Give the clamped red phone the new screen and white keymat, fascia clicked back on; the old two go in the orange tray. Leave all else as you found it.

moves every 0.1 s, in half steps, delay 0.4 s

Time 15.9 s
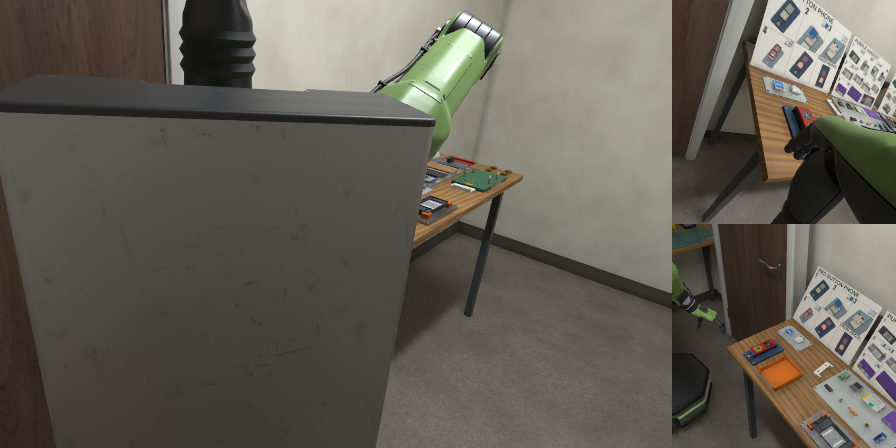C524 R511618464500600500472500596096t515488623i521606624m504606625r487607622e554506446

hold
R500496500
R500490500e500490500
R500480500e498478501
R500470500e498468501
R500460500e502462499
R500452500e506456495
R500444500e513452491
R500442500e513452491
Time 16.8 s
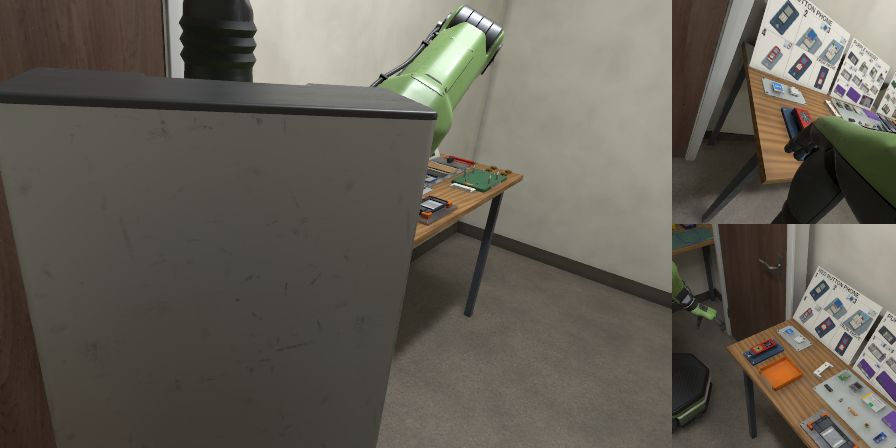C524 R511615464500600500472500596096t515488623i521606624m504606625r487607622e553504446

R500446500e508454494
R500452500e500454500
R500450500e501454498
R500452500e502454499
R500452500e500454500
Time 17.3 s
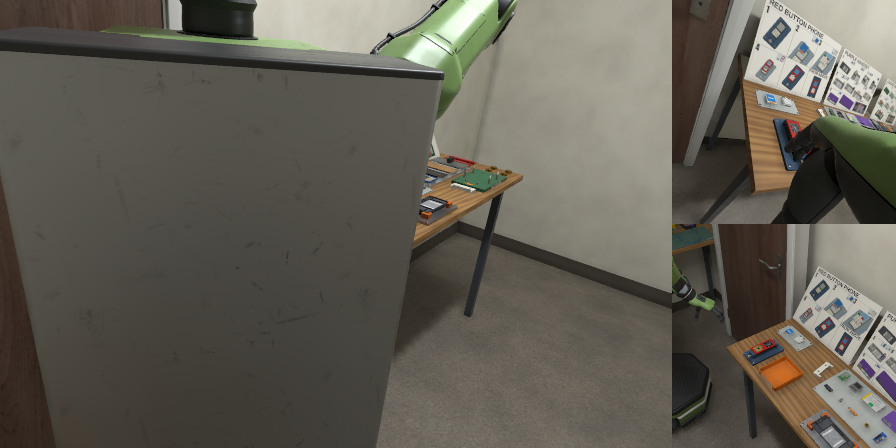C524 R511602464499600501472499596096t515488623i521606624m504606625r487607622e555492445

R500452500e500454500
R500452500e500454500
R500450500e505454497
R500450500e502454499
R500452500e500454500
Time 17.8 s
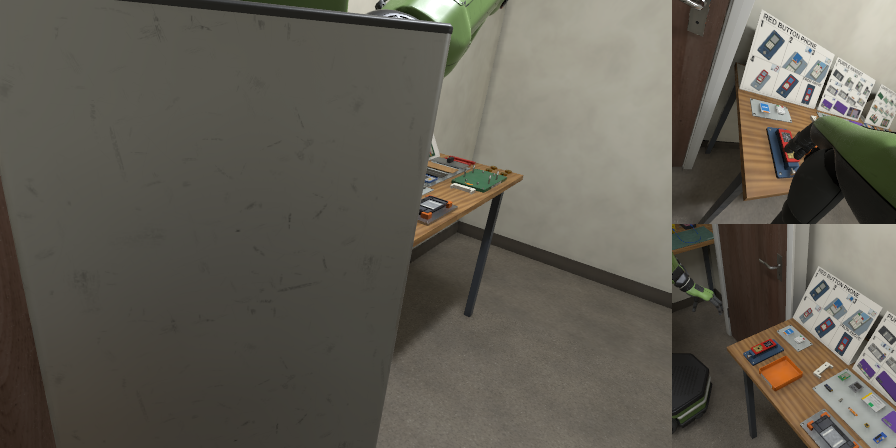C524 R511590464499600501472499596096t515488623i521606624m504606625r487607622e555479445

R500452500e500454500
R500450500e502454499
R500452500e502454499
R500452500e500454500
R500452500e500454500
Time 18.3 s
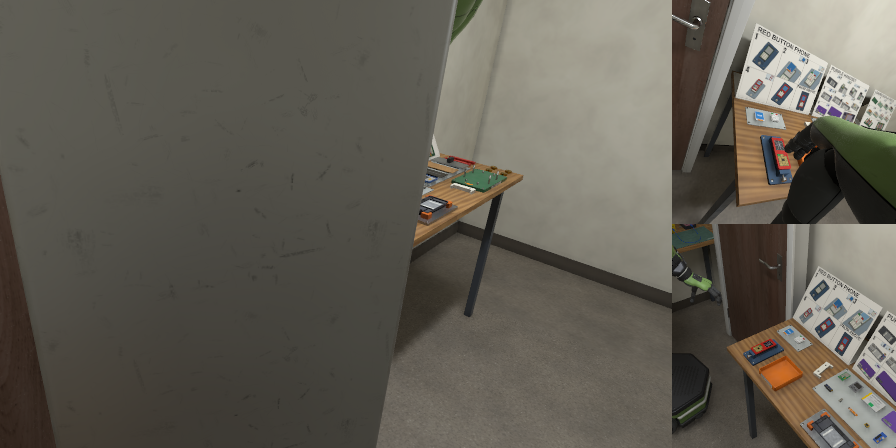C524 R511577464499600501472499596096t515488623i521606624m504606625r487607622e555467445

R500452500e500454500
R500458500e495456503
R500466500e487460509
R500476500e490472505
R500488500e498486501
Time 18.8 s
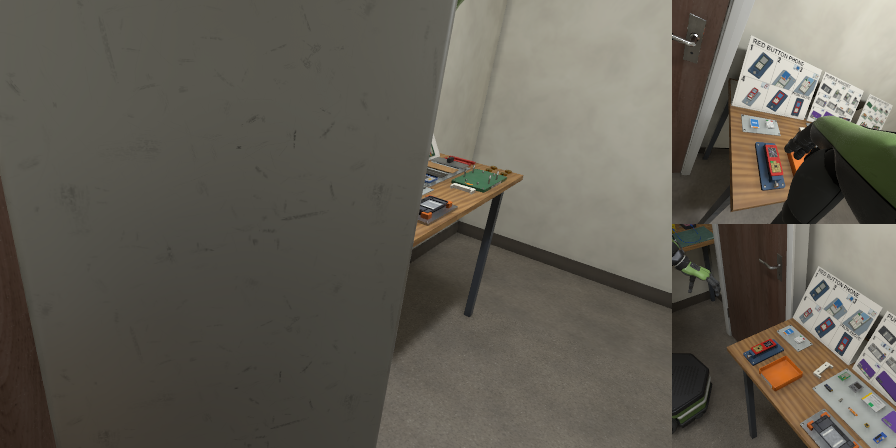C524 R511565464499600501472499596096t515488623i521606624m504606625r487607622e555454445

R500496500
hold
hold
hold
R508506507t500508501i500492501m500492500r500492500
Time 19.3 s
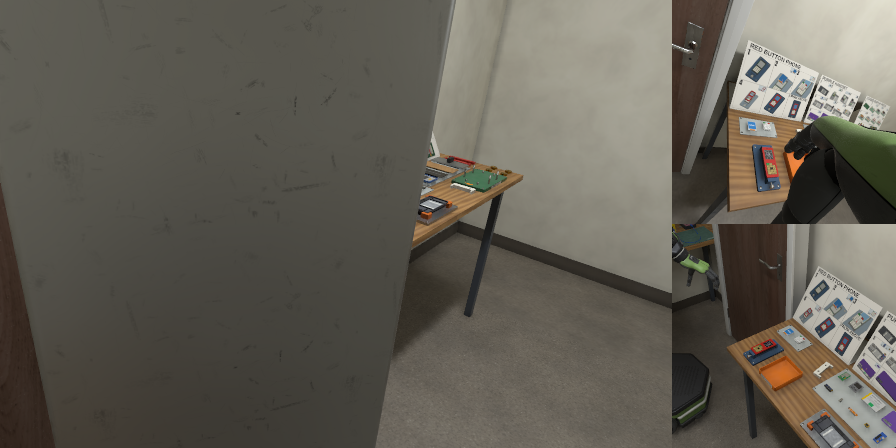C524 R512558464500600500472500596096t515488623i521606624m504606625r487607622e554446446

R523514513t500512501i500488501m500488500r500488500
R547528518498498499500t500511501i500487501m500488500r500488500
R569540522498496499500t500512500i500489500m500488500r500488500
R584550520t500512500i500489500m500488500r500488500
R588554513498496499500t500512500i500495500m500497500r500494500
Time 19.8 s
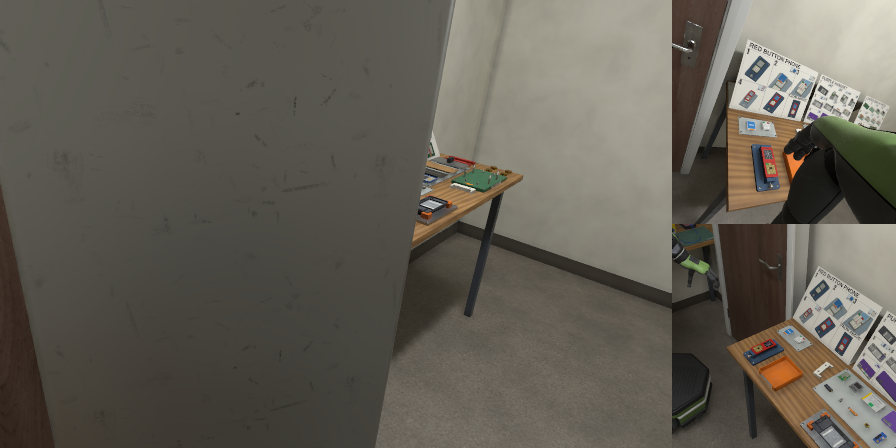C524 R513559465500600500472500596094t515492624i521601625m504602625r488602622e555446446

R585556502t500502500m500498500
R583556493500496500500t500507500i500495500m500497500r500498500
R582558482t501522497i500486499m500491499
R581560474500498500500t500503500i500499500m500499500
R577562464500498500500t500494500m500500501
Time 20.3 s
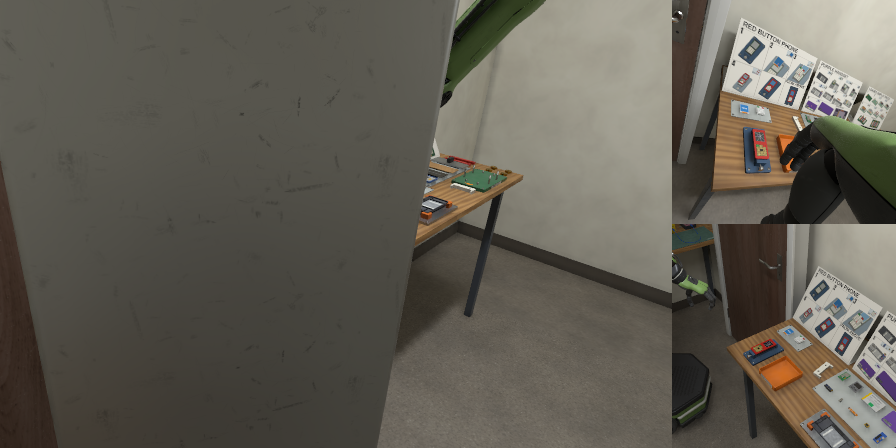C524 R532571470500600498469502595061t515511624i521585626m504587625r488586622e578461433

R573564459500496500500i500507500m500502500
R567562451
R560562445501498498500
R553562439502498499500t500499500
R549562433502498501500
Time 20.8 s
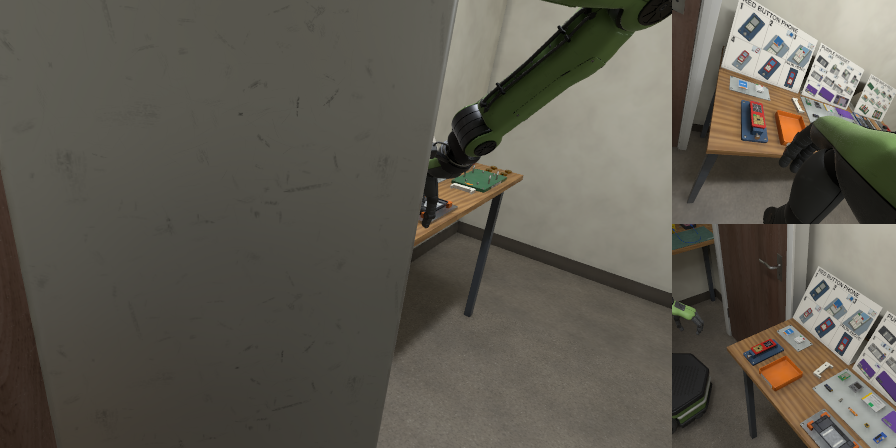C524 R553587464500600498467502594053t515515624i521582626m504584626r488584622e594480411

R541560431
R534554433500498500500
R521538450
R511524468
R504510487501500498500
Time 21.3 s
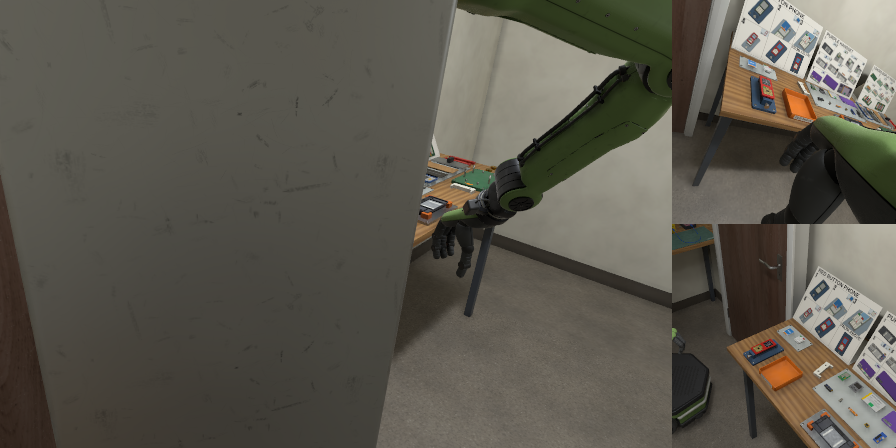C524 R569604448500600499464500593058t515510624i521583625m504583625r488584622e598496388

hold
R499500502500500500500
hold
hold
hold
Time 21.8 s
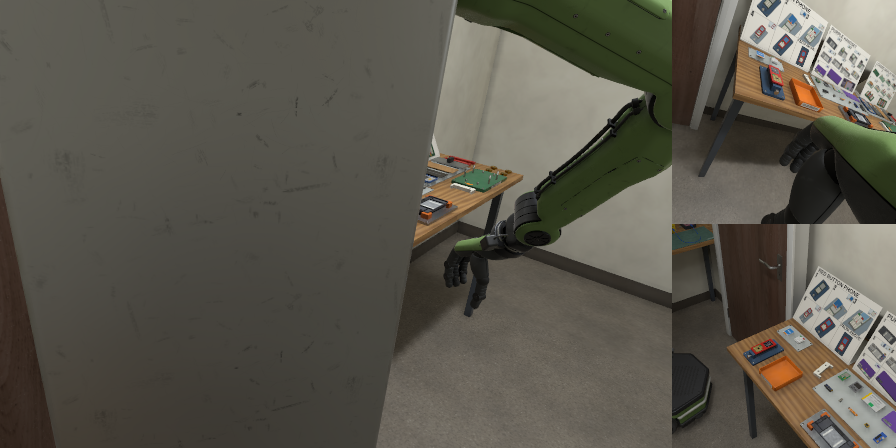C524 R573611439500600500464500593058t515510624i521583625m504583625r488584622e596504376

B499500502
B498500507
B497500512
B496500518
B494500522
B493500527
B492500532
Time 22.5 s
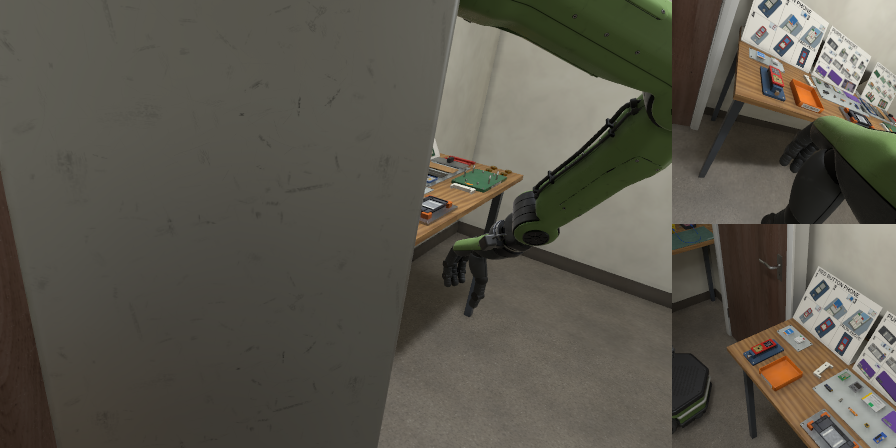C524 R572611439500600500462500593058t515510624i521583625m504583625r488584622e596504376

B491500537
B489500541
R498498499 B488500545
R498498499 B487499550
B486499554
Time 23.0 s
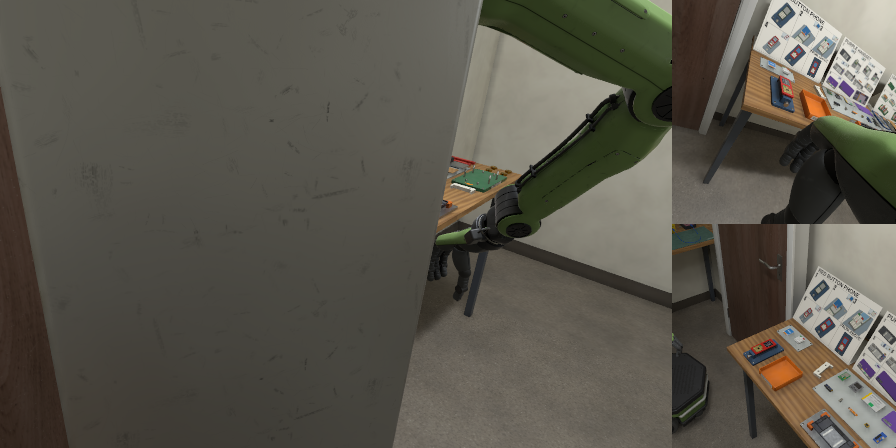C524 R564611444500600500454500589058t515510624i521583625m504583625r488584622e594504383

B485499557
B484499561
B483499565
B482499568
B481499571
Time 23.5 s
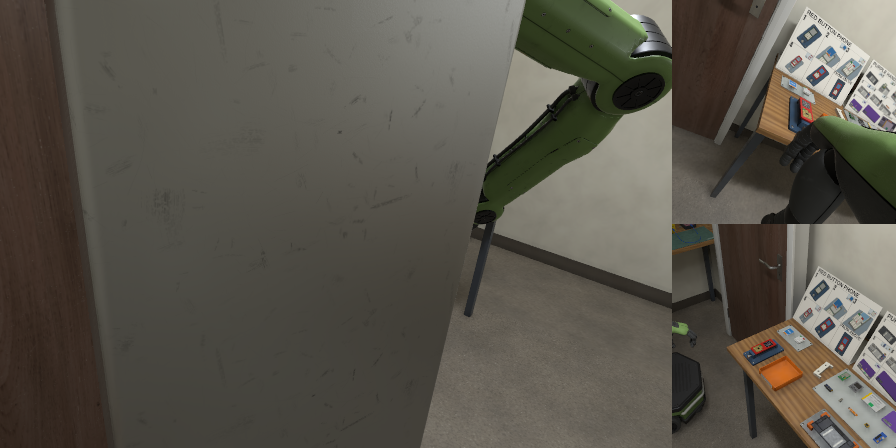C524 R548611452500600500439500579058t515510624i521583625m504583625r488584622e589504397

B480499574
B480499577
B479498580
R498500499 B478498583
B478498584
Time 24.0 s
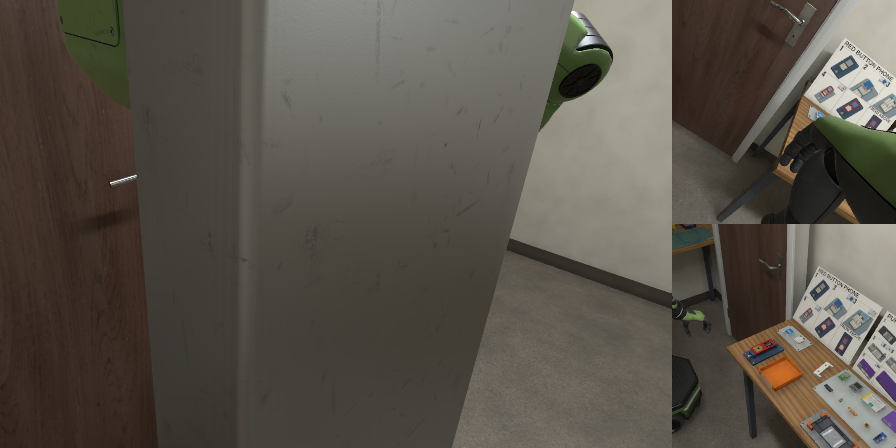C524 R524611457500600500421500562058t515510624i521583625m504583625r488584622e578504413

B478498584
B477498586
B477498588
B477498589
B477498589
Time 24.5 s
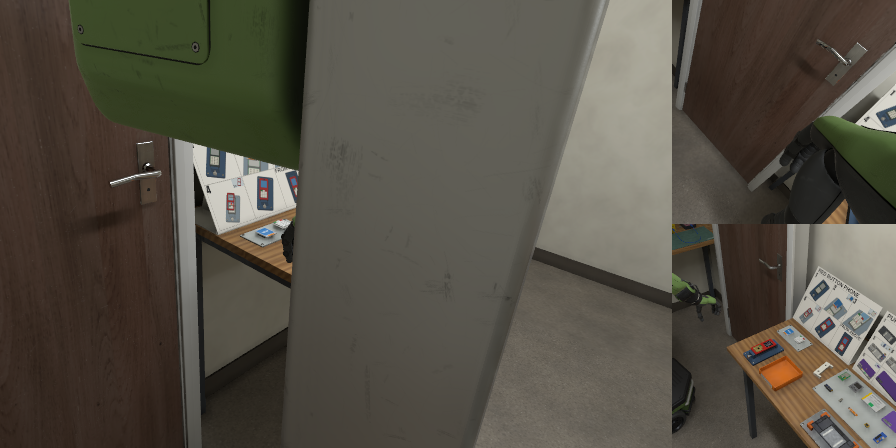C524 R495611455500600500407500536058t515510624i521583625m504583625r488584622e559504429

B476498589
B476498590
B476498589
B477498588
B477498588
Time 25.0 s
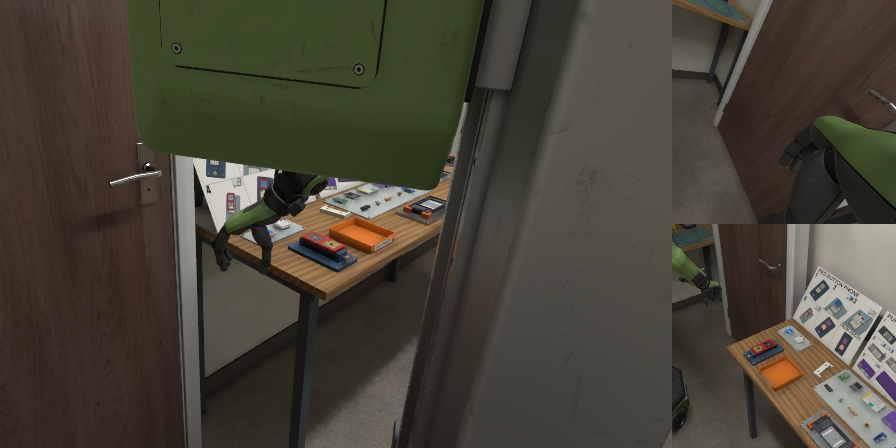C524 R465611443500600500400500504058t515510624i521583625m504583625r488584622e535504439

R498500499 B477498587
B477498586
B478498583
B479498582
R500500500 B479498579
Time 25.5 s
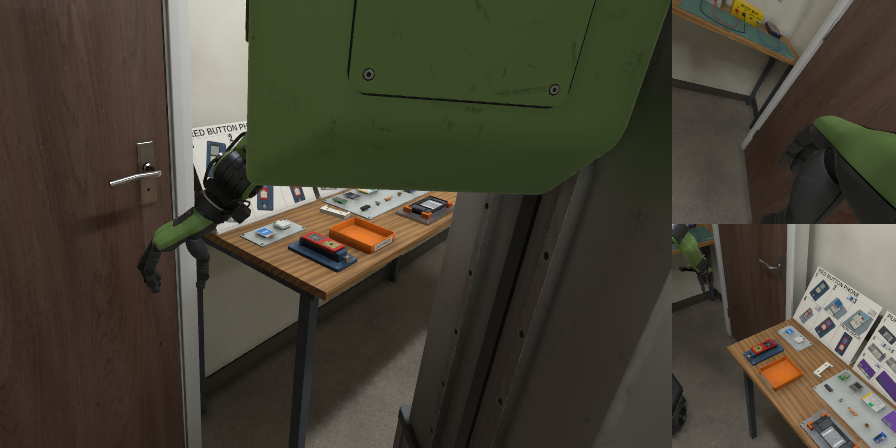C524 R441611422500600500404500472058t515510624i521583625m504583625r488584622e508504441

B480498577
B481498574
B481498572
R500500500 B481498569
B483498565
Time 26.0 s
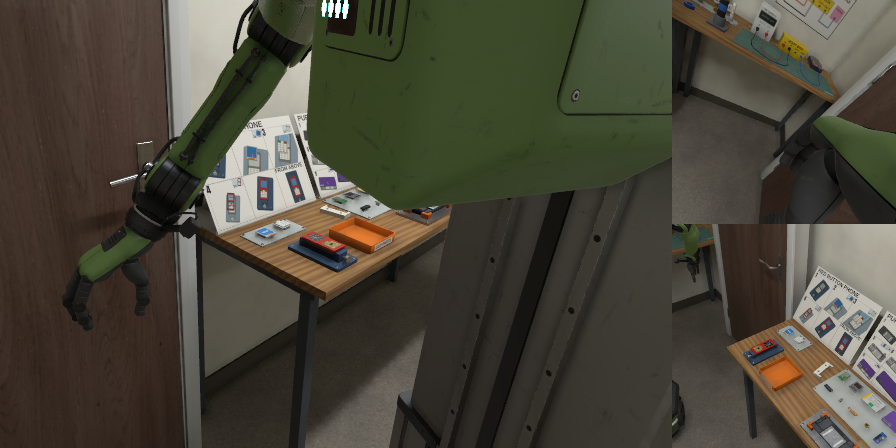C524 R425611397500600500417500444058t515510624i521583625m504583625r488584622e483504435

B484498561
B485498558
B486498553
R500500500 B487498549
B488498545
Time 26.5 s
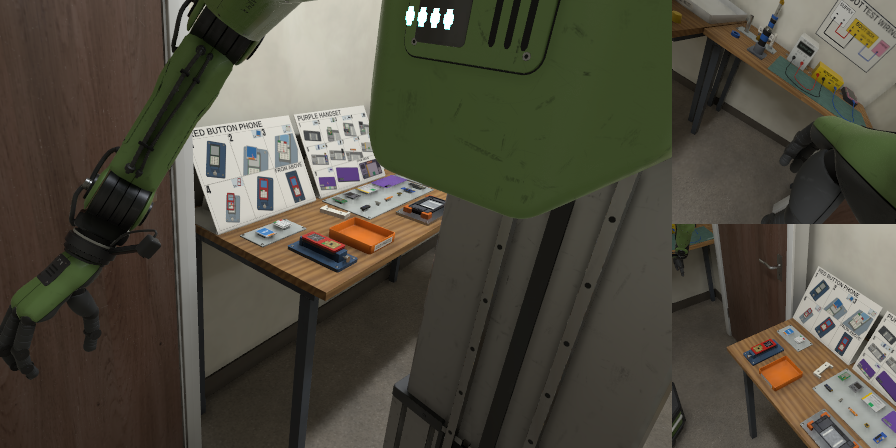C524 R419611373500600500434500425058t515510624i521583625m504583625r488584622e465504424

B489498541
B491498537
B492499533
R500500500 B493499528
B494499524
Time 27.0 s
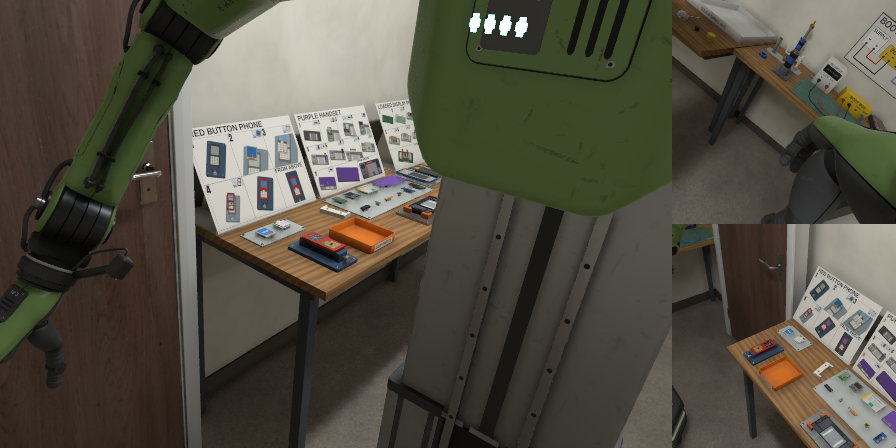C524 R418611354500600500449500414058t515510624i521583625m504583625r488584622e453504413

B495499519
R499500502 B497499514
R499502502 B498499509
hold
B496499502
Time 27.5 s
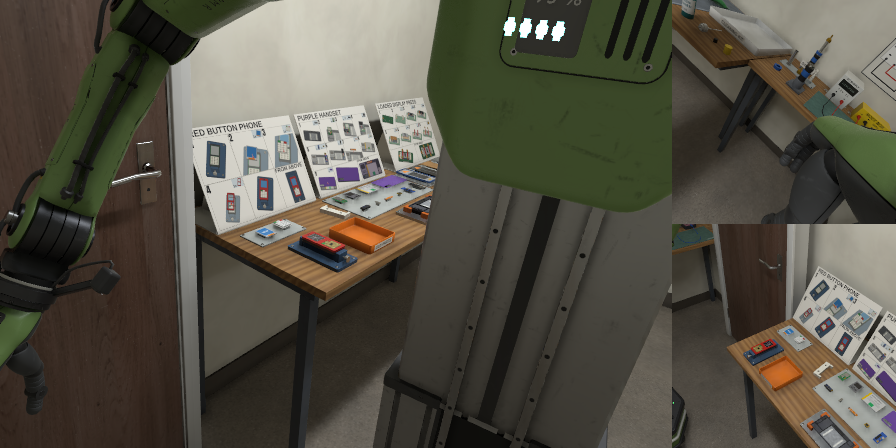C524 R419611344500600500459500409058t515510624i521583625m504583625r488584622e448504405

B490499501
B481499499
R503498503 B473499495
B466499491
B459500489
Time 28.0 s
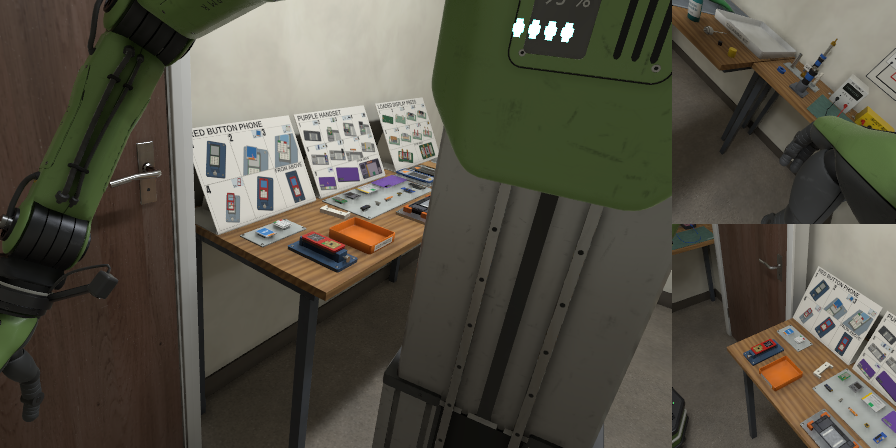C524 R420611342500600500461500408058t515510624i521583625m504583625r488584622e447504404

B452500488
B446501489
B441501490
B436501492
B432502493
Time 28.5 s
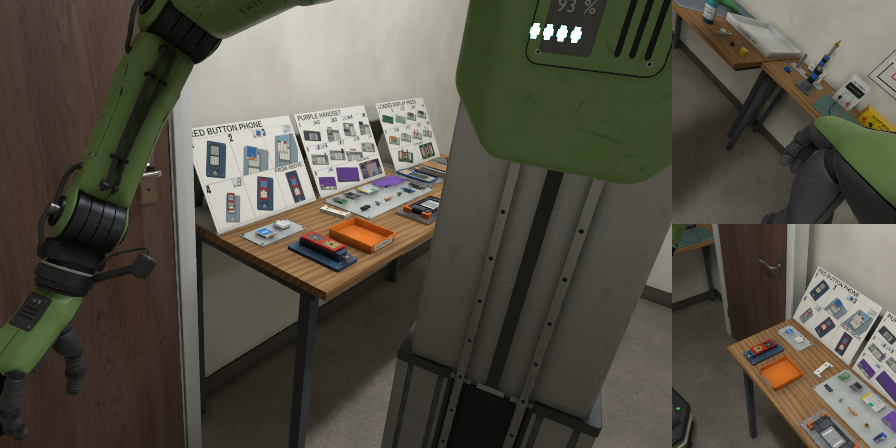C524 R427611356500600500462500407058t515510624i521583625m504583625r488584622e452504415

B430502493
B427502495
B426502498
B426502499
B427502500
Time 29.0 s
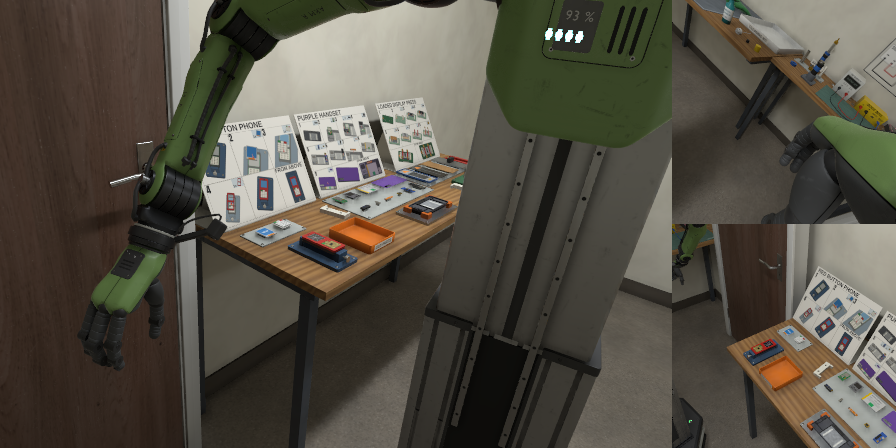C524 R443611387500600500461500408058t515510624i521583625m504583625r488584622e468504444

B428502501
B430501502
B434501503
B438501502
B442501502
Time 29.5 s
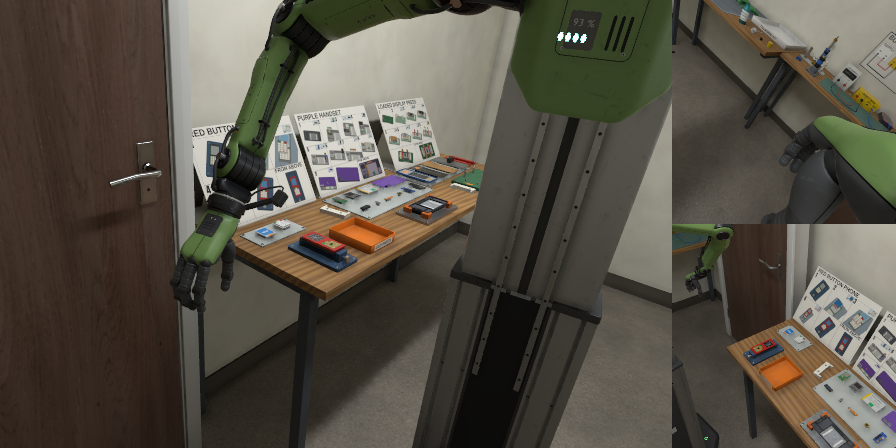C524 R461611422500600500460500408058t515510624i521583625m504583625r488584622e487504480

B447501503
B454501502
B461501502
B468501502
B476501503
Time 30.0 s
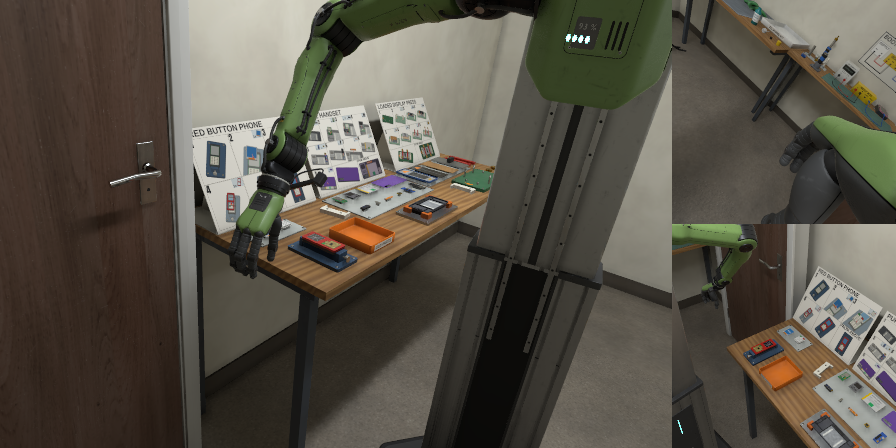C524 R477611451500600500460500408058t515510624i521583625m504583625r488584622e503504510

B484501502
B491501501
B493501495
B487501480
B474502461
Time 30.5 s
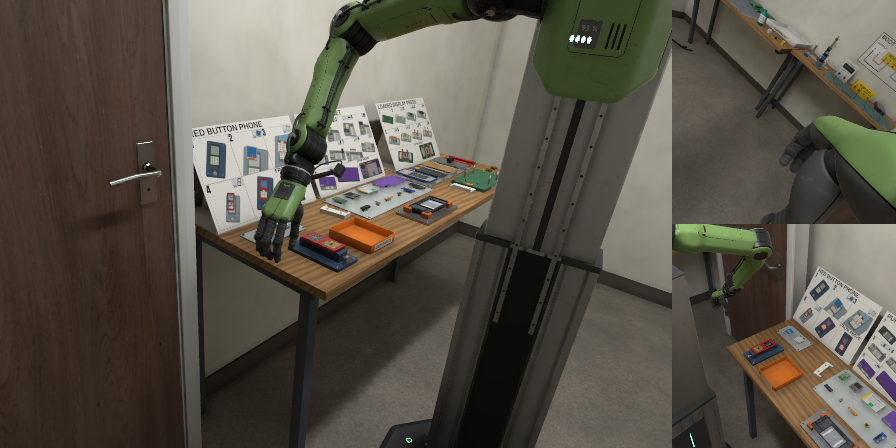C524 R485611467500600500460500408058t515510624i521583625m504583625r488584622e512504527

B463503447
R506498514 B457503442
B457503444
B463502451
B473501464
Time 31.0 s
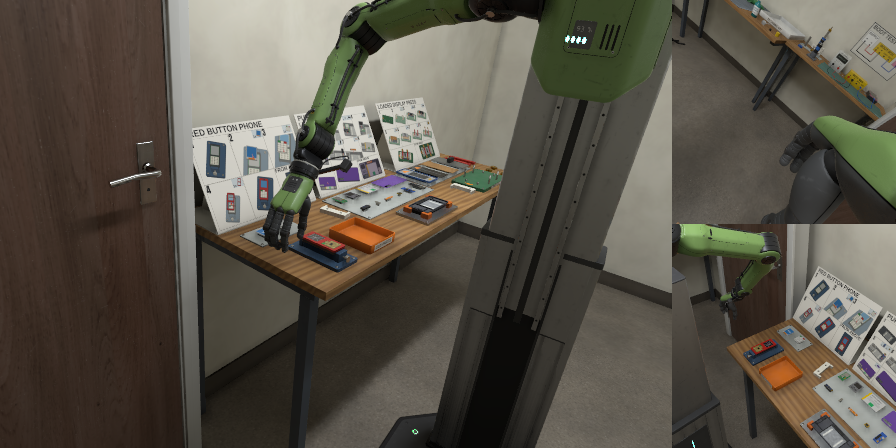C524 R489611483500600501453501412058t515510624i521583625m504583625r488584622e520504539

B487501483
R496500493
R496500493
hold
hold
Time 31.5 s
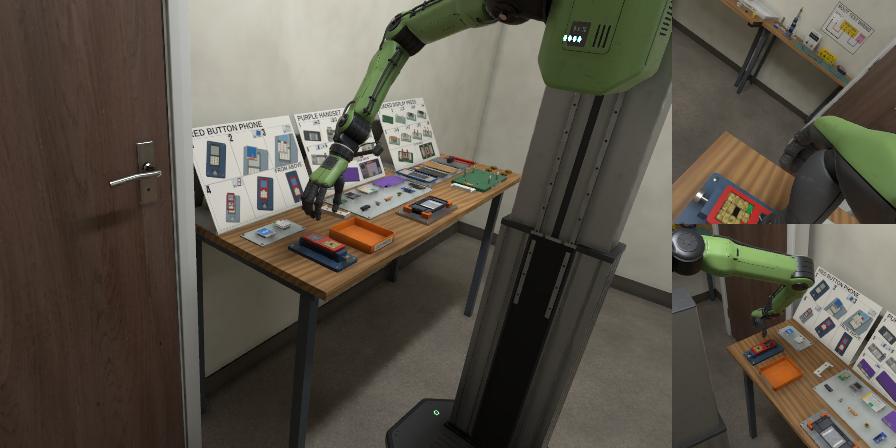C524 R506611523500600499438499422058t515510624i521583625m504583625r488584622e547504573

hold
hold
hold
hold
hold
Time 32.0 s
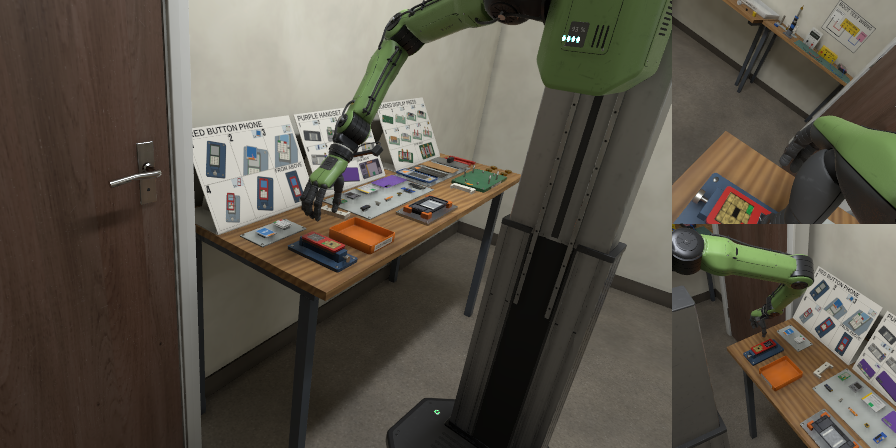C524 R506611522500600500438500421058t515510624i521583625m504583625r488584622e548504574

hold
R502506509498500501500 B500500500
R499512516497500503500
R499514518497500503500
R501514517497500503500
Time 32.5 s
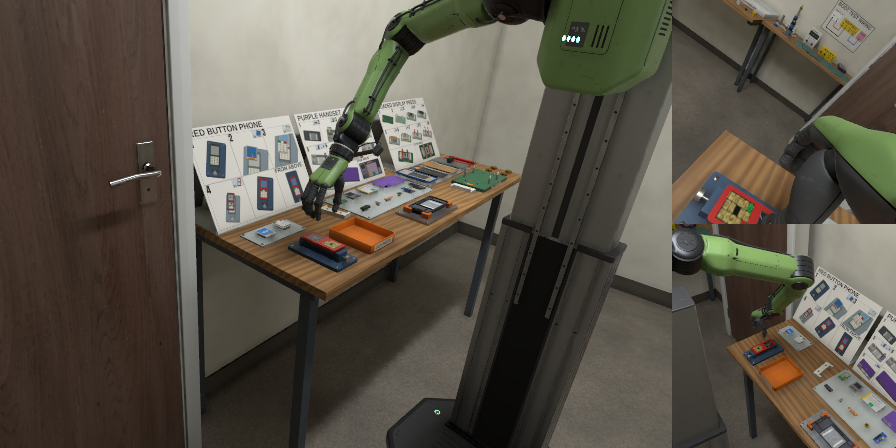C524 R506611522500600500438500422058t515510624i521583625m504583625r488584622e548504574

R501508511
hold
hold
hold
R500500500
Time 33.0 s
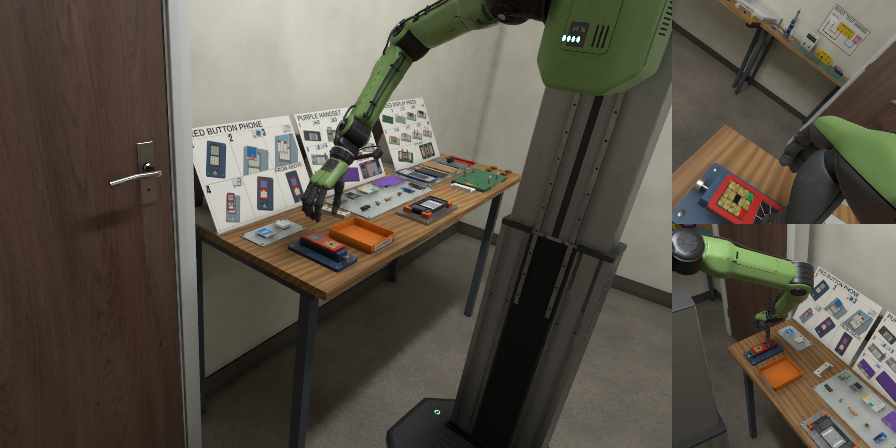C524 R506614526498600497438497422058t515510624i521583625m504583625r488584622e552507575

hold
R502510501e500510500
R501526498e500526500
R501542498e502544501
R498552499e508554500
R498558499e513560500
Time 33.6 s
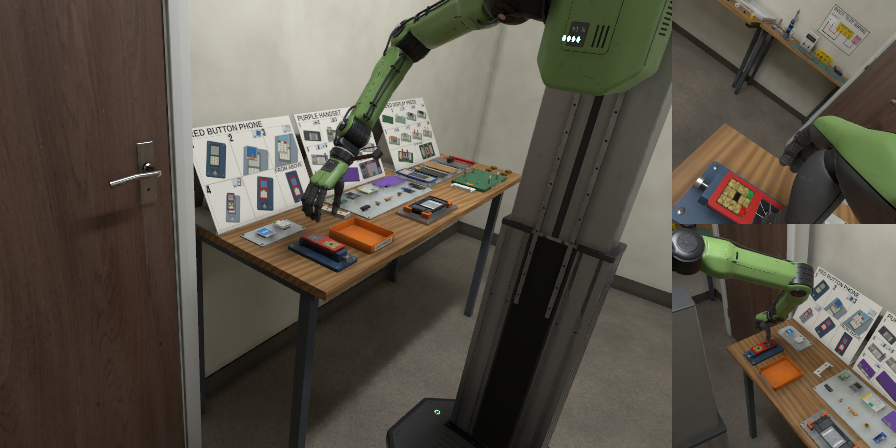C524 R506614526498600497438497421058t515510624i521583625m504583625r488584622e552508575

R500554500e510556501
R500548500e502546501
R498536499e487532500
R499520498e488516499
hold
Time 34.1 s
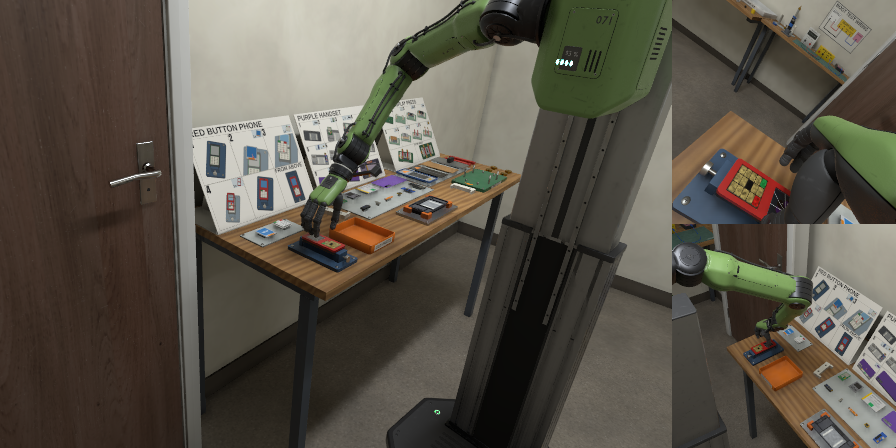C524 R506626526497600497438495422058t515510624i521583625m504583625r488584622e554519575

hold
hold
hold
hold
R500502500
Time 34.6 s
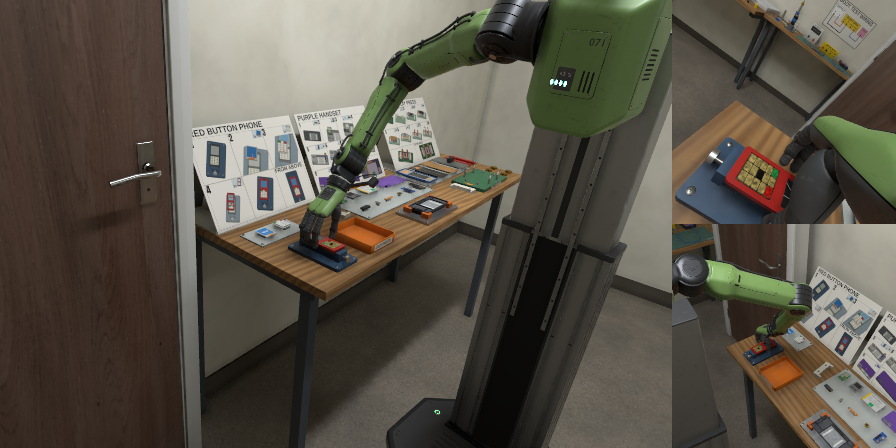C524 R506633526498600497438497422058t515510624i521583625m504583625r488584622e552526575

R500504500
R500504500
hold
hold
hold
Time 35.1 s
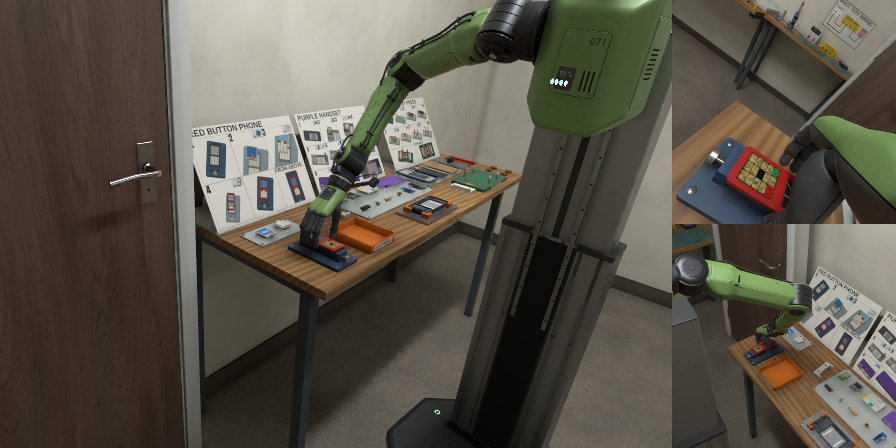C524 R506633526498600497438497422058t515510624i521583625m504583625r488584622e552526575

R501502498
hold
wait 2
Rt500505500i500496500m500496500r500496500
Rt500512500i500488500m500488500r500488500
Rt500512500i500488500r500488500
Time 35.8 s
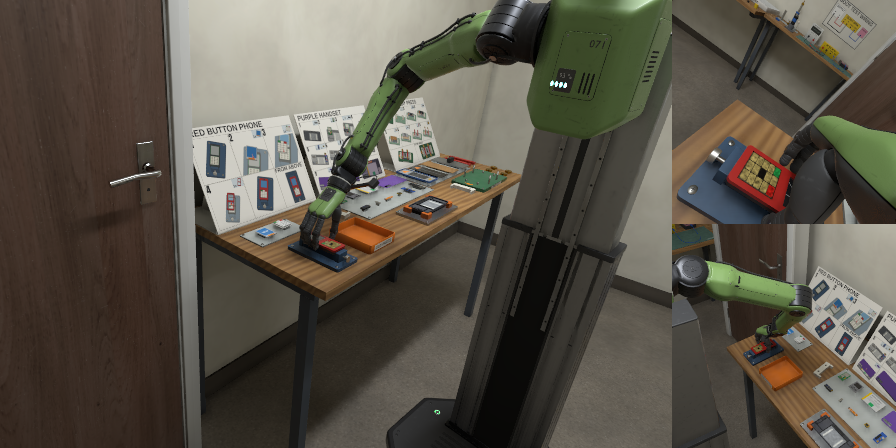C524 R506634526498600497438497422058t515510624i521583625m504583625r488584622e552527575

Rt500503500i500498500m500499500r500495500
Rt502520496i500491498m500498499r500497499
R501500502t504538488i499482495m500493497r500494499
Rt505546482i499476493m500488496r500493498
hold
Rt504546481i500472492m501485496r501492498
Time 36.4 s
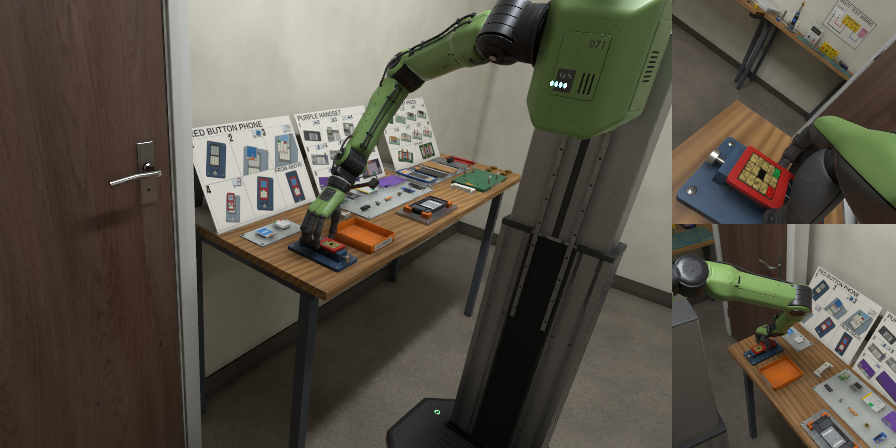C524 R506633526498600497438497421045t515515625i521576626m504576626r487575622e552527575

hold
Rr501493499
Rt503543483i499474493m500486497
R501494498t503541485i498475494m500487497r500494499
R501488498t503539486i498477494m500488497
R500488500t502537487i499478494
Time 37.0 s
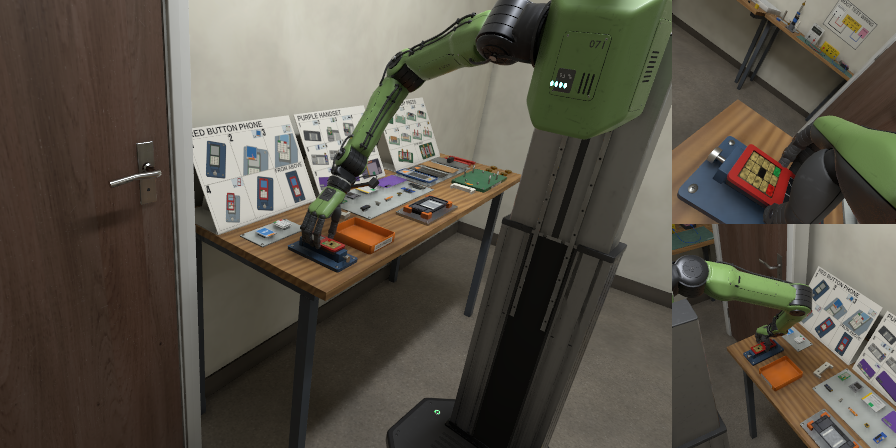C524 R506634526498600497438497421042t516519624i522576625m504576625r488576622e552527575

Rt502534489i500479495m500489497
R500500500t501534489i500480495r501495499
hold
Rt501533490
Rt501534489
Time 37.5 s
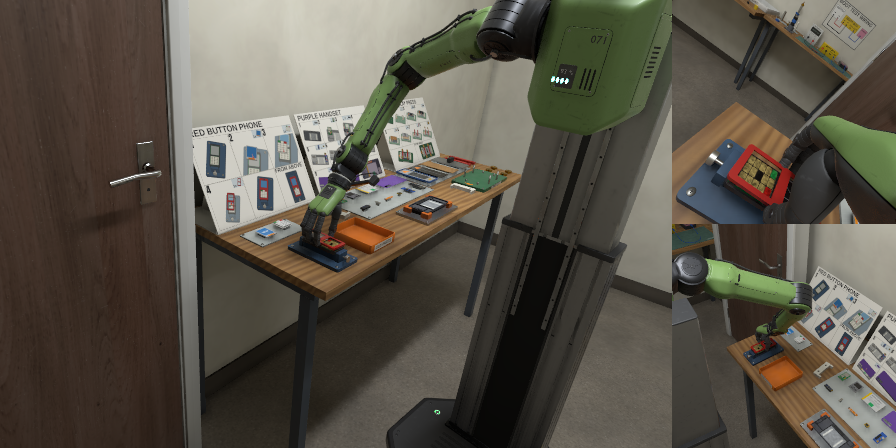C524 R506632526498600497438497421042t516519624i521576625m504576625r487576622e552525575

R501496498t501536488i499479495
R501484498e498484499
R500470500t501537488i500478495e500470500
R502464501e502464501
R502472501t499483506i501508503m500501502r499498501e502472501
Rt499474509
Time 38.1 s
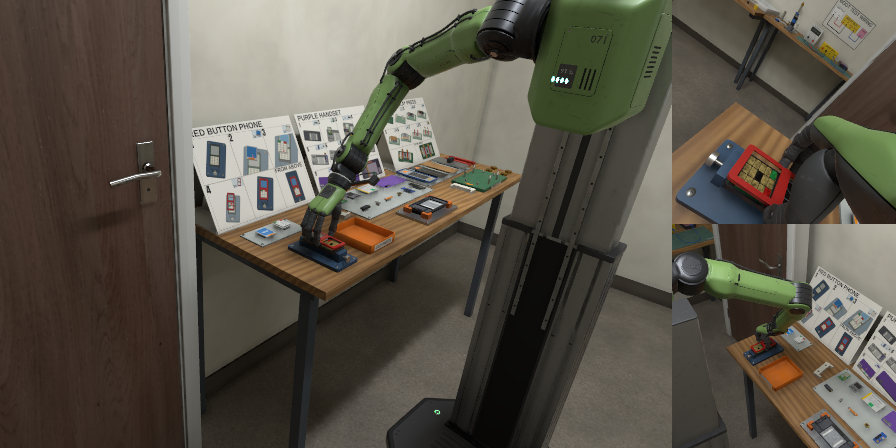C524 R506631526498600497438497421042t516519624i520576625m504576625r488576621e552525575

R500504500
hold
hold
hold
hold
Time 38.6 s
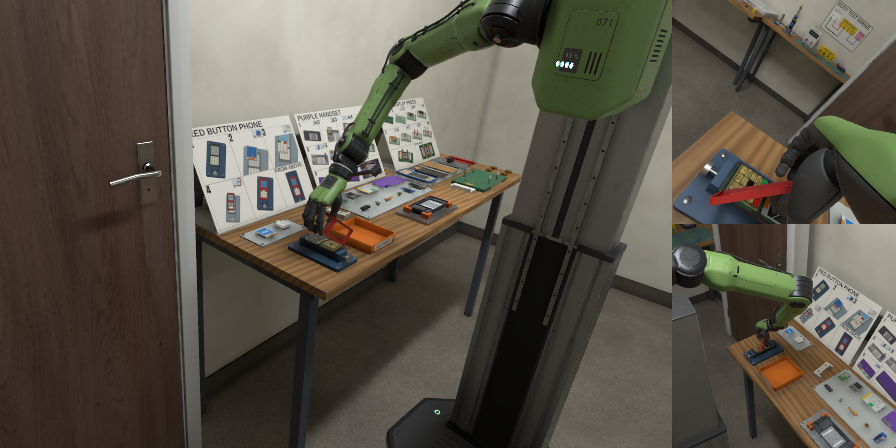C524 R506625526498600497438497422025t515529624i521568625m504569625r487571622e552519575

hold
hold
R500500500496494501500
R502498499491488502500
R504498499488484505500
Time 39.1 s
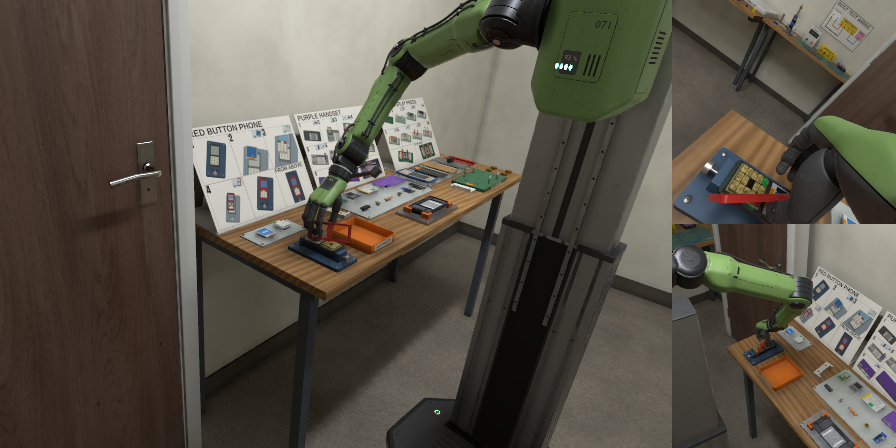C524 R506626526498600497438497422031t515524624i521569626m504569625r487571622e552520575

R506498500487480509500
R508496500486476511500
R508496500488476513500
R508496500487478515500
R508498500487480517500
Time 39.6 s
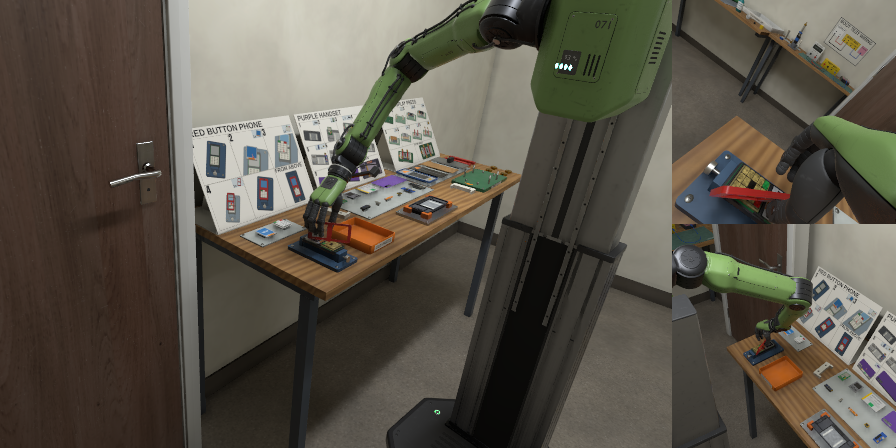C524 R506626526496599491446490417031t515524624i521569626m504569625r487571622e553520575

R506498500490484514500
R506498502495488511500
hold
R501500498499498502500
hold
